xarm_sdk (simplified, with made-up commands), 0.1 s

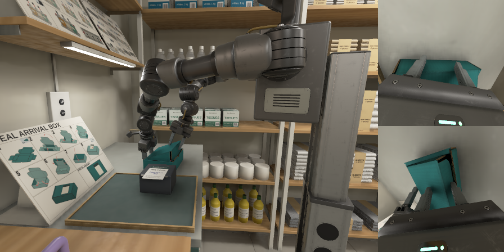R 542 -76 105, 37 7 -93, -91 -17 -37, 46. L 655 7 54, 19 -31 -93, 16 -93 34, 69. Base. Camera 68 820 396, 40 -90 -18, -91 -40 1
right.set_servo_cartesian([542.0, -75.7, 105.2, -158.2, -0.1, -79.2])
right.set_gripper_position(357)
left.set_servo_cartesian([654.8, 7.5, 54.2, 160.0, -7.0, 12.6])
left.set_gripper_position(535)
base.move(0.0, 0.0, 0.0)

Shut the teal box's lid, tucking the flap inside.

right.set_servo_cartesian([539.3, -75.6, 96.0, -157.6, 0.0, -79.0])
right.set_gripper_position(542)
left.set_servo_cartesian([654.1, 6.8, 52.7, 159.9, -6.9, 12.5])
